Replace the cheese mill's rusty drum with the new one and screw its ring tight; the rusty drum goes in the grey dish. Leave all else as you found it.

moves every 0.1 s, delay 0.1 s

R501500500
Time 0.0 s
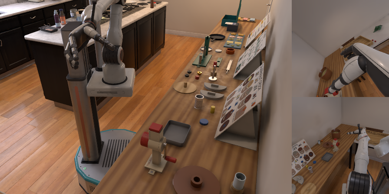C532 R449590474560536429422507437136t521485675i530648677m506649678r482650673l460647646e456563644

B497499500
B489495500
B478489500
B467484500
B458480501
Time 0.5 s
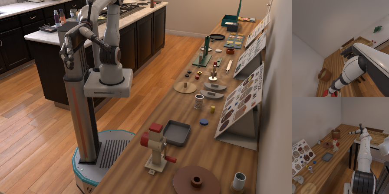C532 R443590472560536429422507438136t521484675i530648677m506649678r482650673l460647646e451563642

B452477501
B447475500
B443474500
B443473501
B444474501
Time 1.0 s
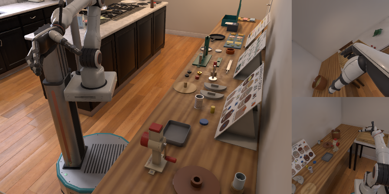C532 R414590459560536429422507437136t521484675i530648677m506649678r482650673l460647646e423563629

B447475501
B454478500
B461482500
B470486500
B482491500
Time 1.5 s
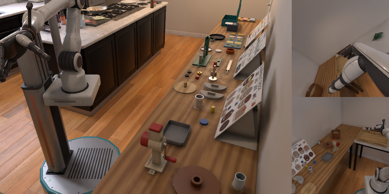C532 R388590447561536429423507437136t521484675i530648677m506649678r482650673l460647646e396563617

B492496500
hold
hold
hold
hold
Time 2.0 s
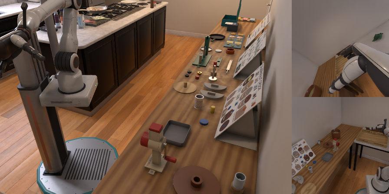C532 R385590446561536429423507437136t521484675i530648677m506649678r482650673l460647646e391563615

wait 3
Ri501500500r500491501l500499501
Ri502500500m502500500r500454496l502475509
Ri503500500m503500500r502414462l507431500
Rr503423433l510412463
Rr503458429l507438436
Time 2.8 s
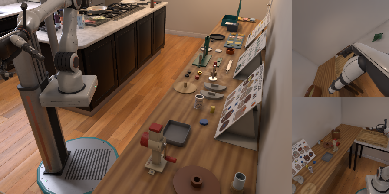C532 R385590445561536429423507437136t521485675i532648677m508649678r484579653l465597653e391563615

Ri501500500r502491458l503478441
Rr501499486l500499471
Rr500500497l501500495
R504502499t500505501i500492501m500495500r500500498l501500497
R510506496502499499500t500510501i500487501m500489500
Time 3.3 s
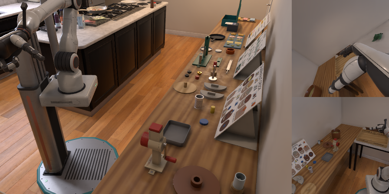C532 R385590445561536429422507437136t521484675i534648677m509649678r486557596l470554588e391563615

R519514493504497497500t500511501i500486500m500488500l500501497
R530522488505496496500t500513500i500489500m500488500
R539528486506495495500t500512500i500488500m500488500
R543529486507495494500t500513500i500487500m500488500
R544530488507496494500t500513500i500490500m500488500
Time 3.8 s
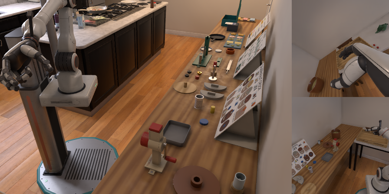C532 R400601440568538437428518433104t522503676i533626678m508630678r486557594l470555585e385560609

R544531489506496495500t500505500m501495500
R544531490505496495500t500504500m501495500
R545531491505497494500i500498500m500499500
R545531493505498494500t500511500i500494500m500495500r500500497l501500497
R545531494504499493500t500501500i500499500m500499500r500500499l501500500
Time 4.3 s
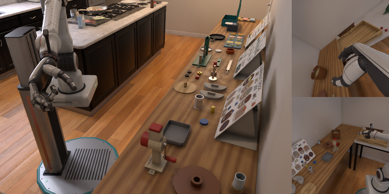C532 R424618435575536445434532432086t522513677i533618678m509621678r486557594l470555585e379555593

R545531495504499492500t499500500i500501500m500498500r500500501
R543529497504499493500t500496500r500500502
R542529498503499492500t500499500i500502500
R543531499503498490500
R545533500503498489500
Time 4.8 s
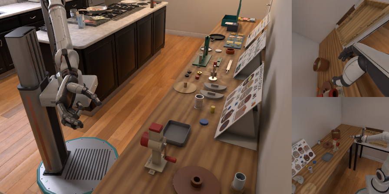C532 R448635432580530448441546434083t521514677i533618678m509619678r486557594l470555585e382553574

R548535501504498487500
R546536502505498487500
R543534503505497486500
R542534504506497486500
R541535505507497486500
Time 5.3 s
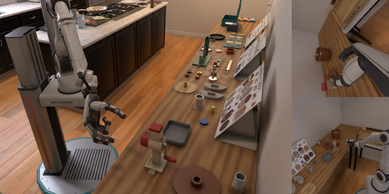C532 R473654432587513453457564436083t521514677i533619678m509619678r486557594l470555585e394556554

R536530505507497487500
R526523505506497490500
R515514503503498494500
R506506502501499497500
hold
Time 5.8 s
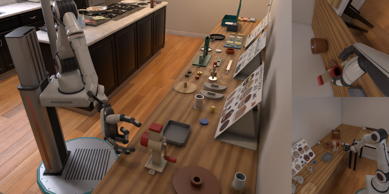C532 R488666434590500457472576442083t521514677i533619678m509619678r486557594l470555585e405563539

hold
hold
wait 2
R499498501
hold
hold
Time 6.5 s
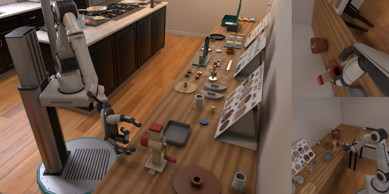C532 R488666434591500457473576442083t521514677i533619678m509619678r486557594l470555585e405563539

hold
R505501502t500504500i500496500m500496500
R511502502t500505500i500495500m500495500
R517503502t500505500m500495500
R520504501501499500500t500504500i500495500m500495500
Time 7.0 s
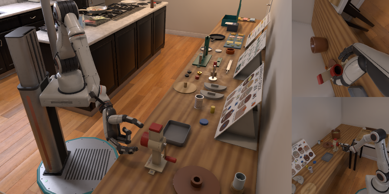C532 R491666435591500458473576441075t522518677i533615678m509615678r486557594l470555585e407563538

R518503499t500504500i500495500m500495500
R515500496t500504500i500495500m500495500
R511499496t500504500i500495500m500495500
R507499497t500504500i500495500m500495500
Rt500504500i500495500m500495500
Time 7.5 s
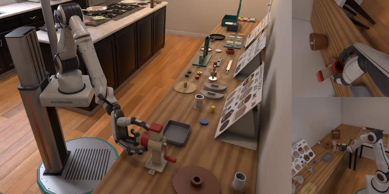C532 R500668433591500458473577442063t522524677i533608678m509607678r486557594l470555585e411566536

Rt500504500i500495500m500495500
Rt500504500i500495500m500495500
Rt500504500i500499500m500499500
Rt500505499i500497499m500497499r500500499
Rt501518497i499491498m500491497r500501496l500501497
Rt502530493i498484497m500485495r500500496l501500496
Rt503534491i498482496m499483494r500500496l501500496
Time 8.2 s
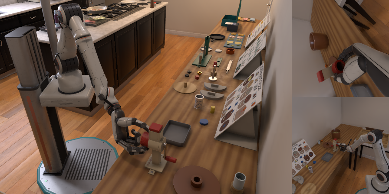C532 R501668433591500458473577442053t522529676i534603678m509602678r486557593l470556584e412566536

Rt503534491i498481496m499482494r500500496l501501496
Rt503534491r500500496l501501496
Rr500500496
Rr499501496l500501497
Rr499501496l500500497
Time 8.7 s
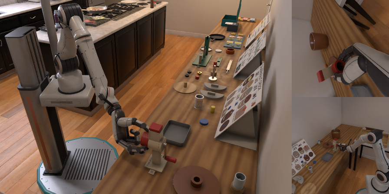C532 R501668433591500458473577442050t521530676i534602678m508601678r486557586l471557578e412566536

R499499502r499501496l500501497
Rr500501497l500501497
hold
Rr500502498l500501498
hold
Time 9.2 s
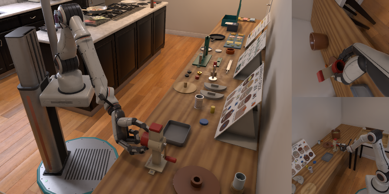C532 R501668433591500458473577442050t522530676i534602678m508601678r486558581l469558573e412566536

R499499502494500503500
R499499502483500508500r499502499
R499499501473500512500
R498499501465501515500
R498498501461501517500t497534491m500484495
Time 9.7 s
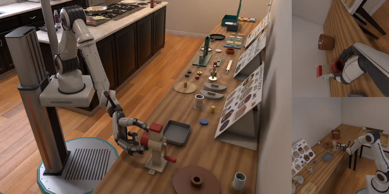C532 R501668433591501459465553423050t526530676i533602678m508600677r485561579l469559572e415569534

R498498501461501517500
R498499501461501516500
R498499501461501516500
R498500501459500517500
R498500501459500516500
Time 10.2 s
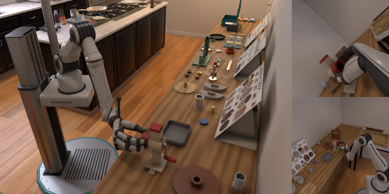C532 R500668433591502458460475412050t522530676i534602678m508601678r485561579l469559572e427583522

R498500501456500517500
R498499501452499520500
R498499501450499521500
R498500501451499521500
R498500501451499521500
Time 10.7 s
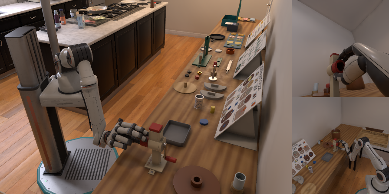C532 R500668433590501457486406468050t521530676i534602678m508601678r485561579l469559572e425604505

R498499502453498521500
R498499502454499521500
R498499502455499521500
R498499502455499522500
R498499502456499522500
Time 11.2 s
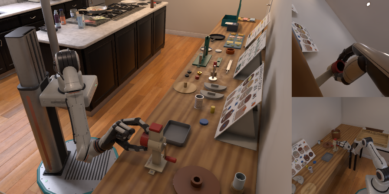C532 R500667433590499457523418552050t521530676i534602678m508601678r485561579l469559572e413609496

R498499502455500523500
R498499502455500523500
R498499501454500524500
R498499501453501525500
R499498502452501525500
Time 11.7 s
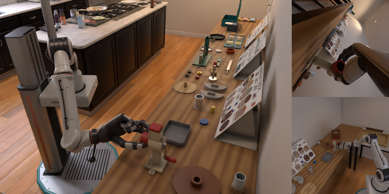C532 R500667433591498458542500591050t520530676i534601678m508601678r485561579l469559572e405595501

R499498502453501524500
R499498502456502523500
R499498502461502521500t504535491
R498498502468502518500
R498498502482502510500
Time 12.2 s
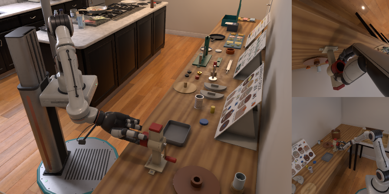C532 R500668433591499459525580554050t521529677i534601678m508600678r485561579l469559572e404575519

R498498502495502504500
R498499501
hold
Rt501525494i498487497m501489496
Rt500507499i499496499m500497499
Rt500499500i500501500m500501500
Rt500499500i500502500
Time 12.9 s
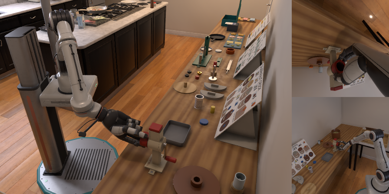C532 R500668433591500458521586546052t521528677i533602678m508601678r485561579l469559572e404571523

R499498501502500499500t500499500i500502500m500502500
R499498501509500496500t501499500i500502500m500502500
R499499501519500491500t501495500i500506500m500506500r500499502l500499502
R499499500532500485500r500498506l501498505
R500500500542500480500t500498500i500503500m501504500r500498505l500498504
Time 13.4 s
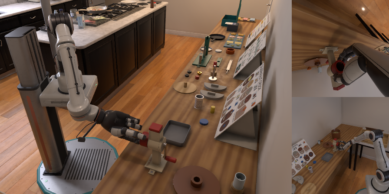C532 R500667433590501457529572563061t522524677i534607678m508606678r486560581l469558573e404573520

R499500500547500477500t499501500r500498509l501498507
R499500501547499475500
R499499501546499475500r500499507l501500505
R500500501545500475500r500500503l501500502
R500500500544500476500r500500503l501500502
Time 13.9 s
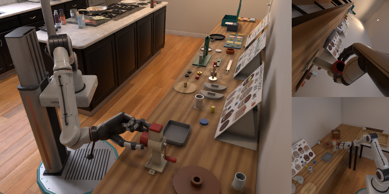C532 R499667433590503457543482589063t521524677i534609678m509609678r486557592l469556582e405592503

R500501501544500476500l500500502
R500500501543500476500l500500502
R500500501543501477500
R500500501543501477500
R500500501544501477500
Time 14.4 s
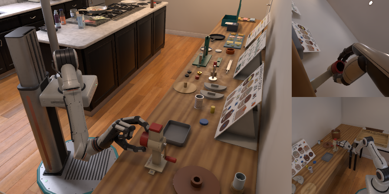C532 R499667433591503458520409537063t521524677i534609678m509609678r486557594l469556584e411606497

R501501501544501477500
R501499501546502477500
R501499501549502476500
R500498501549502476500
R500499501548502477500
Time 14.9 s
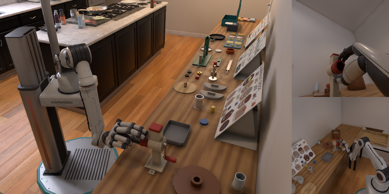C532 R499668433591501459479415452063t521524677i534609678m509609678r486557594l469556584e424604504

R499499501546501479500
R499499502543501481500
R499499502541501482500
R500499503539501484500
R499498502539501485500
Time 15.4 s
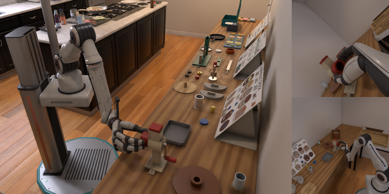C532 R499668433591498459459490409063t521524677i534609678m509609678r486557594l469556584e427585521

R499498502539500485500
R498499502538499485500
R498498501534499487500
R498498501530499489500
R499498500527499490500
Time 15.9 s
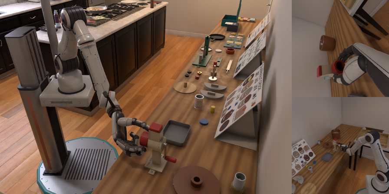C532 R500668433591498458468562428063t521524677i534609678m509609678r486557594l469556584e416569534

R498498500516500495500
hold
R500499500500499501500
hold
hold
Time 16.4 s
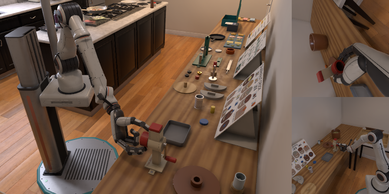C532 R499668433591500458473577442063t521524677i534609678m509609678r486557594l469556584e411566536

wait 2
Rt500506500i500495500m500495500
hold
Ri500495500m500495500
Rt500499500i500495500m500495500
Rt500499500i500499500m500495500
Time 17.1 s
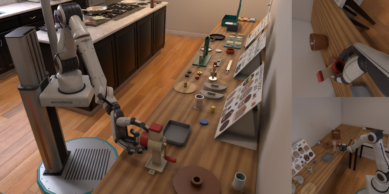C532 R499668433591500458473577442055t521527677i534603678m509603678r486557594l469556584e411566536

Rt500508499i500497499m500497499r500500499
Rt502523496i499492498m500493497r500500496l501500497
Rt503535491i498485497m499487495l501501496
R499499501494500503500t503536490i498483496m499484494r500500496
R499499501483500508500t503536490i498482496m499483494r500500496l501501496
R499500501473500512500m500483495r500500496
R499500501466500515500r500501496l501501497
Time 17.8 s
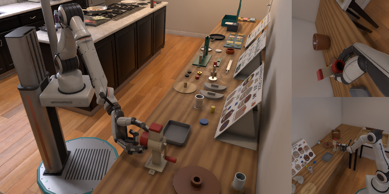C532 R500667433591501458469568433050t521531676i534603678m508602677r486557589l470557580e413567536

R498500501463501516500r500501496l500501497
R498499501461501516500
R499499501462500516500r500501496l500501497
R498499501461500516500
R498499501460500516500r500501497l500501497
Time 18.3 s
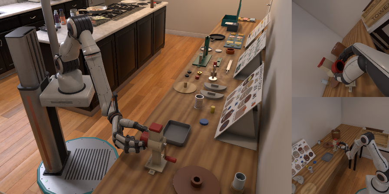C532 R499668433591502459459499409050t521531677i534602678m509602678r486558583l470558575e424579525

R499499501459500516500r499502498
R499499501456500517500
R499499501452499519500
R499499501451498521500
R499499501451498521500
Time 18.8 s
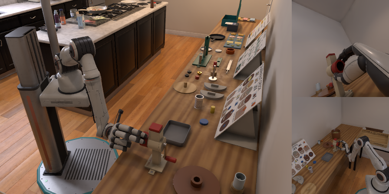C532 R499668433590502457475422443050t521530677i534602678m509602678r486560580l469559572e426600508

R499499502451498521500
R499499502452499521500
R499499502453499521500
R499499502456498521500
R499499502456498522500
